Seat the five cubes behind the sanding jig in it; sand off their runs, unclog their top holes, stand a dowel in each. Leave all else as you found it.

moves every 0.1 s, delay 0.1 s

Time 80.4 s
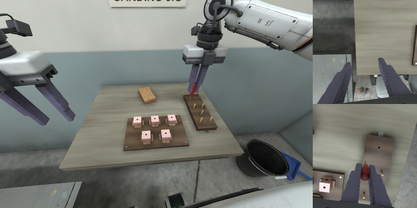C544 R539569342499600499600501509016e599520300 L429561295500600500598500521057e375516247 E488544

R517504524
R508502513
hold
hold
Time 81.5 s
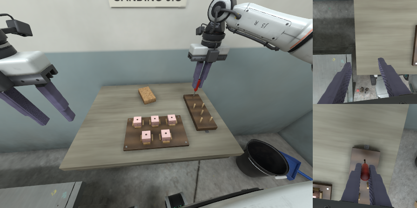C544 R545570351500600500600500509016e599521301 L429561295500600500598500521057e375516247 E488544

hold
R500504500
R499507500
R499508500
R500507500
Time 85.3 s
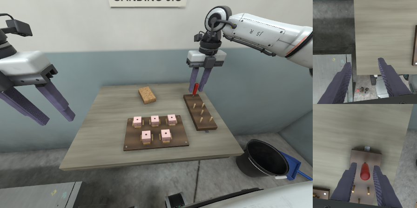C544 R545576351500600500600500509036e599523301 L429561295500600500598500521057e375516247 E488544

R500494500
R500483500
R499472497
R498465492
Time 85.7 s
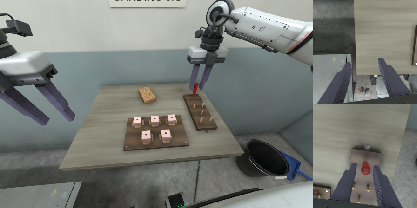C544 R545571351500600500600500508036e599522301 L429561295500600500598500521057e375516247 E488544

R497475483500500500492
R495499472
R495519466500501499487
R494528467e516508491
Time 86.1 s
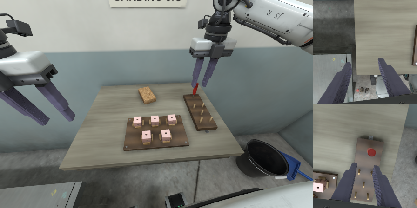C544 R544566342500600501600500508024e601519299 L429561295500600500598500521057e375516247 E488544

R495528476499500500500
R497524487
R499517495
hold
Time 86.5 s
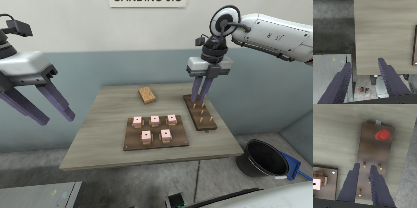C544 R542577333501600500600499508023e606522296 L429561295500600500598500521057e375516247 E488544

R500501500
hold
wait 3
R501500500
hold
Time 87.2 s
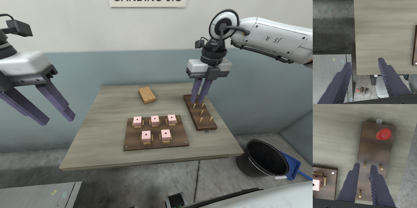C544 R542578333500600500600500508023e606523296 L429561295500600500598500521057e375516247 E488544

hold
hold
R500507501
R499513501500500500496
R500514500
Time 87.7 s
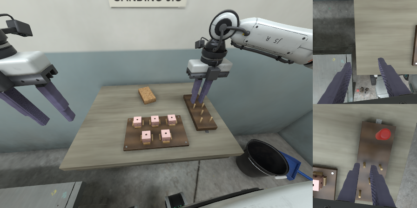C544 R542579333500600500600500508023e606524296 L429561295500600500598500521057e375516247 E488544

R500511500
R500508500
R500505500500500500481
hold
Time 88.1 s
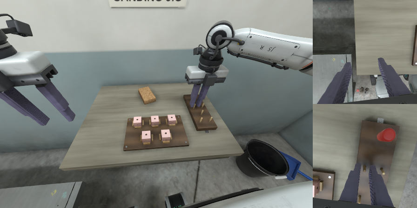C544 R542584333500600500600500508019e607526296 L429561295500600500598500521057e375516247 E488544

R500502500
hold
hold
R499487499
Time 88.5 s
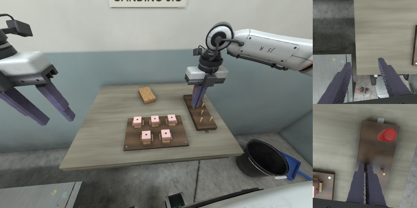C544 R542584333500600500600500508005e607526296 L429561295500600500598500521057e375516247 E488544

R494473498
R477471493
R460479486e474483514
R451488483e467485517
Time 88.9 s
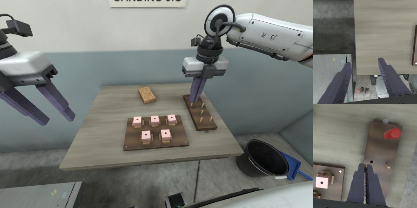C544 R535575331500600500600500508005e603522298 L429561295500600500598500521057e375516247 E488544

R448495482e464488517
R447498482e461491516
R447498482e459492514
R447497482e457491511
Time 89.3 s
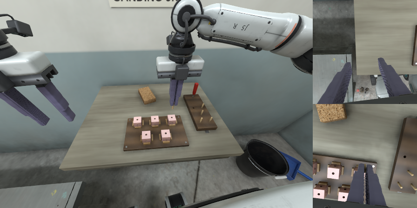C544 R513572323501600500600499508005e587516306 L429561295500600500598500521057e375516247 E488544

R447497482
R448497482
R450498483
R461503487
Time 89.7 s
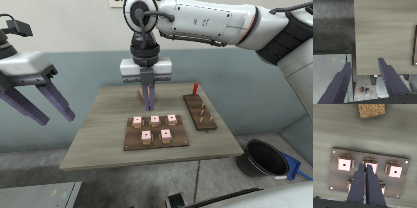C544 R490571315501600500600499508005e566513310 L429561295500600500598500521057e375516247 E488544

R474508491
R488506496
R497502499500500501500
hold
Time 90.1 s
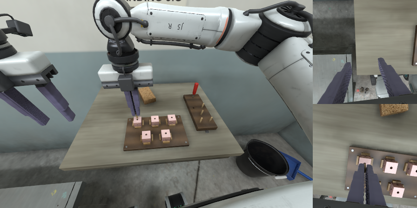C544 R480573312500600500600500508005e554513310 L429561295500600500598500521057e375516247 E488544

hold
R500503500
R500506500
R500506500
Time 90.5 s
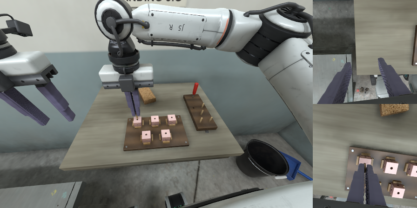C544 R480574312500600500600500508005e555513310 L429561295500600500598500521057e375516247 E488544

R500505500
R500505500
R501505500
R501505500
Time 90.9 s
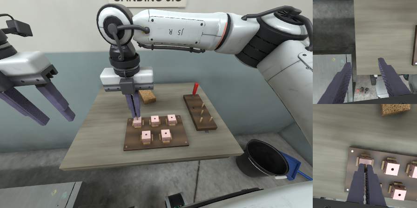C544 R480575312500600500600500508005e555514311 L429561295500600500598500521057e375516247 E488544

hold
hold
R500507500
R500509500500500499513
R501507500
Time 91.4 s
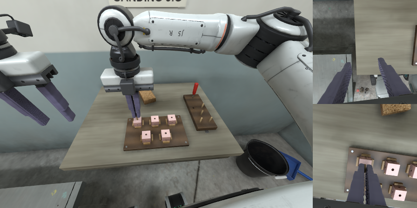C544 R480576312500600500600500508005e555515311 L429561295500600500598500521057e375516247 E488544

R501504500
hold
hold
R500500500
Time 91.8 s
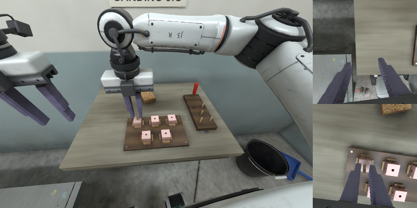C544 R480577312500600500600500508018e555515310 L429561295500600500598500521057e375516247 E488544

hold
hold
hold
R500490500
R500482500500500500482
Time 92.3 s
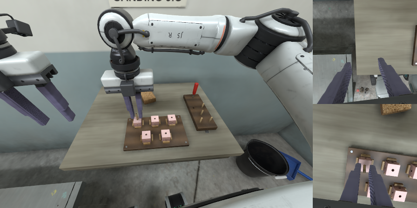C544 R480576312501600500600499508018e555515311 L429561295500600500598500521057e375516247 E488544

R500485500e500491497
R500493500e500494498
R500499500e500498499
R500502500e501500500
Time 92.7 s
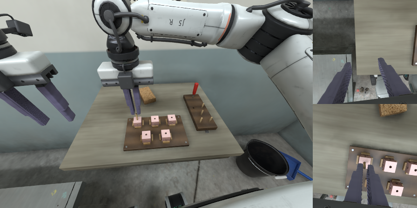C544 R480571312500600500600500508000e555512310 L429561295500600500598500521057e375516247 E488544

R500505500
R500508500
R500511500
R500511500
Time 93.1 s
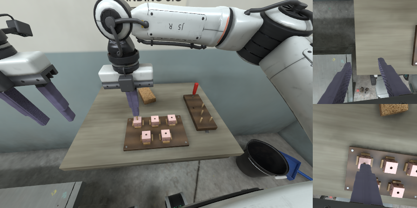C544 R480573312500600501600500508000e555513310 L429561295500600500598500521057e375516247 E488544

R500516500
R501518500
R502517500
hold
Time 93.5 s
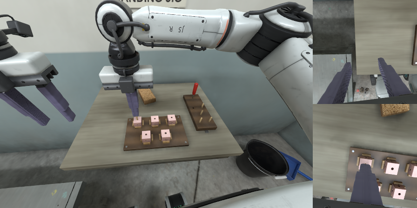C544 R480574312499600501600501508000e555513311 L429561295500600500598500521057e375516247 E488544

hold
R502508500
R503499500
R509490500
R517484500500500500510
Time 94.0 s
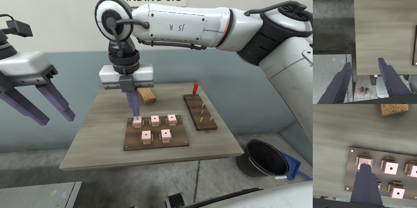C544 R481573312500600500600500508000e555513310 L429561295500600500598500521057e375516247 E488544

R531491500500500500508
R543501501500500500509
R549507501
R550507501499500500505e549506492
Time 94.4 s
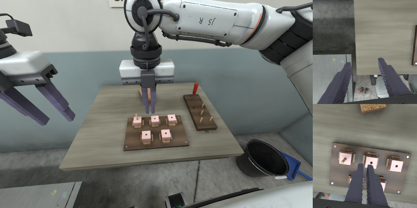C544 R496570312500600501600500508010e567513309 L429561295500600500598500521057e375516247 E488544

R550507501
R550507501500500499506
R550508501500500499500
R549508501500500499505
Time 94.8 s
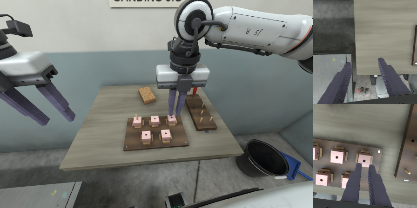C544 R518574313500600501600500508016e589517305 L429561295500600500598500521057e375516247 E488544

R549508501
R547507501e540510473
R539505501
R527503501
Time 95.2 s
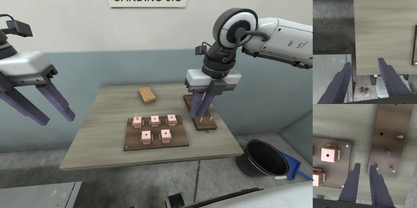C544 R538577313499600501600501508020e608522294 L429561295500600500598500521057e375516247 E488544

R514502500
R504501500
hold
hold
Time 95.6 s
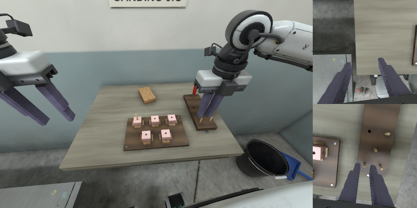C544 R544577313500600500600500508020e614524289 L429561295500600500598500521057e375516247 E488544

R500507501499500500500
R500513501
R499514500
R499511500
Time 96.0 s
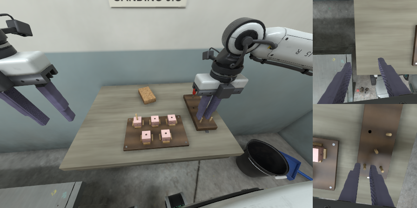C544 R543581313500600499600500508020e614525290 L429561295500600500598500521057e375516247 E488544

R500508500
R500505500500500500480
R500503500
hold
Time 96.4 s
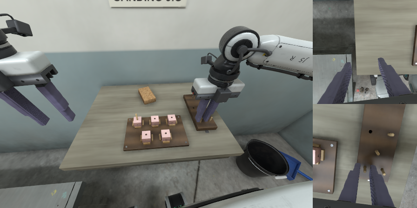C544 R543584313500600499600500508020e614526290 L429561295500600500598500521057e375516247 E488544

hold
hold
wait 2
R499487500
R496475498
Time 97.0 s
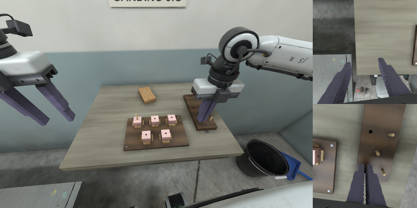C544 R543584313500600500600500508005e614527290 L429561295500600500598500521057e375516247 E488544

R482473494
R468478490e476481517
R458486487
R454494485
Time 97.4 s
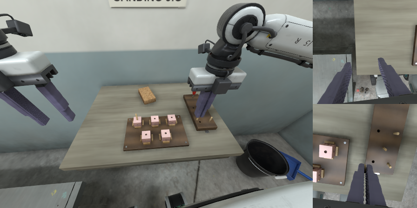C544 R536574311500600500600500508005e607521294 L429561295500600500598500521057e375516247 E488544

R452498484500500501500
R453498484
R453498484e457487515
R453498485e456487512
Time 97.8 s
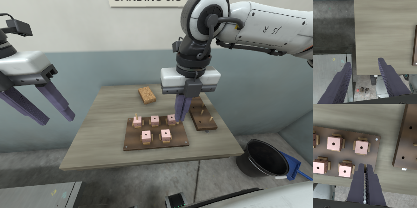C544 R516572304501600500600499508005e589515304 L429561295500600500598500521057e375516247 E488544

R453498485e454488509
R455498485
R466503489
R479507493
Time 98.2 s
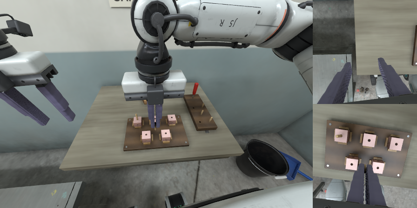C544 R495571297501600500600499508005e569510308 L429561295500600500598500521057e375516247 E488544

R491506497
hold
hold
hold
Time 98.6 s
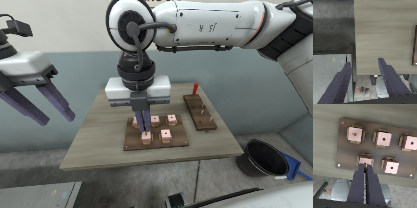C544 R490573296500600500600500508005e563510309 L429561295500600500598500521057e375516247 E488544

R500503501
R500506501
R500506500
R500505500
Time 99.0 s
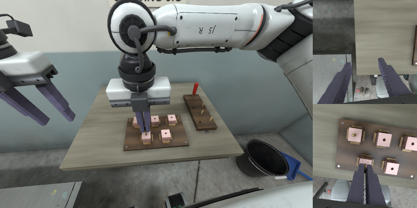C544 R490574296500600500600500508005e564511309 L429561295500600500598500521057e375516247 E488544

R501505500
R500506500
R500506500
hold
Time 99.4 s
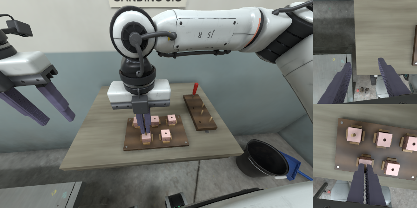C544 R490576296500600500600500508005e564512310 L429561295500600500598500521057e375516247 E488544

hold
R500506500
R500508500
R500510500
R500510500
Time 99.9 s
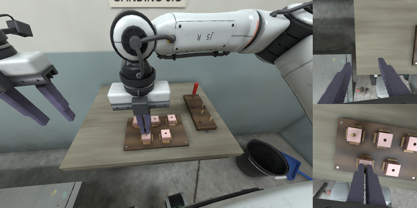C544 R490577296500600500600500508005e563512310 L429561295500600500598500521057e375516247 E488544

R500509500
R500508500500500500513
R500504500
R500501500
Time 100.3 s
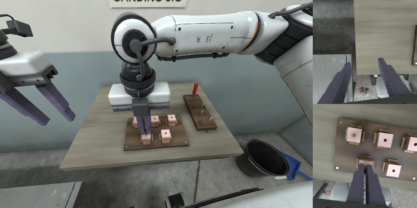C544 R490577296500600500600500508005e563512310 L429561295500600500598500521057e375516247 E488544

hold
hold
R500499500
R500499500
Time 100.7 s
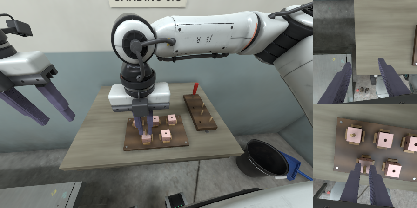C544 R490578296500600500600500508018e563512310 L429561295500600500598500521057e375516247 E488544

hold
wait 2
R502485501
R506472503
R520474510e522490494
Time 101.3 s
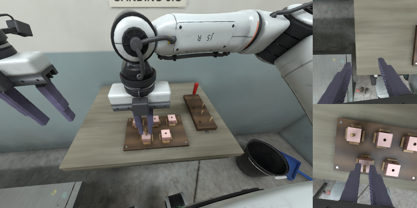C544 R490575296500600500600500508018e564511309 L429561295500600500598500521057e375516247 E488544

R536484517e537497493
R545497521e546507493
R548506523500500500503e546515492
R548511524e546517489
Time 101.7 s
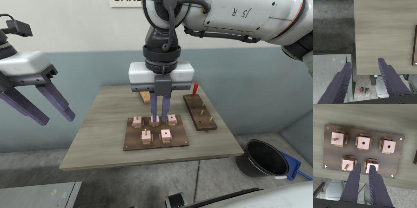C544 R503568302499600500600501508018e578510306 L429561295500600500598500521057e375516247 E488544

R548512523e543516486
R548511523e541516483
R548511523500500499504e538515481
R548511523
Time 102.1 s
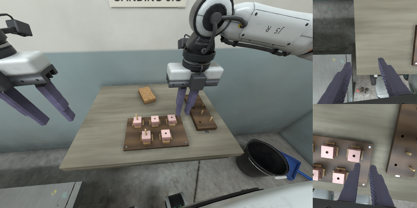C544 R524572313499600500600501508021e598518300 L429561295500600500598500521057e375516247 E488544

R547510523
R539509518
R528507513
R514503507
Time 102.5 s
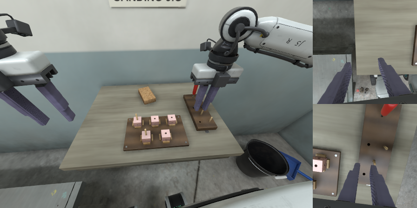C544 R544577322499600499600501508022e611524292 L429561295500600500598500521057e375516247 E488544

R504501502
hold
R500500500
R500501500
R500506500
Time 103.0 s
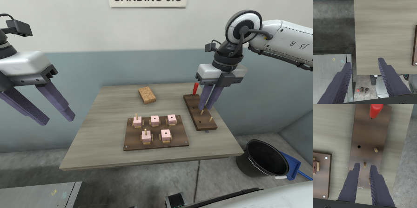C544 R548578324500600500600500508022e613525290 L429561295500600500598500521057e375516247 E488544

R500512500500500500497
R500513501
R499511500
R500508500
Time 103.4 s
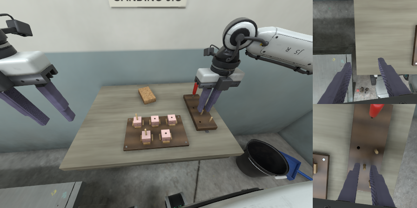C544 R548582324500600500600500508022e614527290 L429561295500600500598500521057e375516247 E488544

R500505500500500500481
hold
R500502500
hold
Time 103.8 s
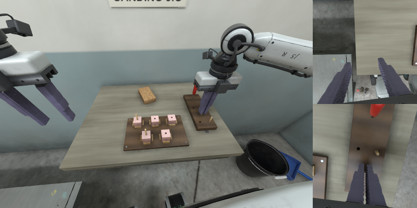C544 R548584324500600500600500508005e614528290 L429561295500600500598500521057e375516247 E488544

hold
R498487500
R494473499e493486504
R477471495
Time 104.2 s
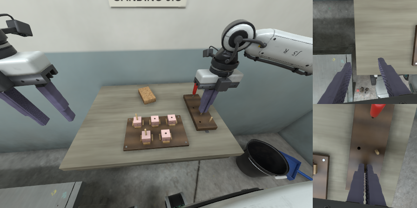C544 R547580324500600500600500508005e613527290 L429561295500600500598500521057e375516247 E488544

R460479491
R451488490
R448494489
R447497489e459487521
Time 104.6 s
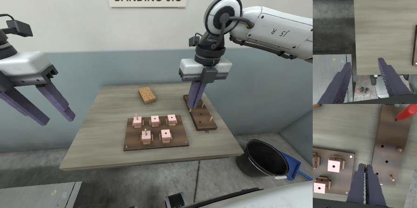C544 R530572320501600500600499508005e602520298 L429561295500600500598500521057e375516247 E488544

R447497489e457487518
R447497489e455488515
R449498490
R460502492
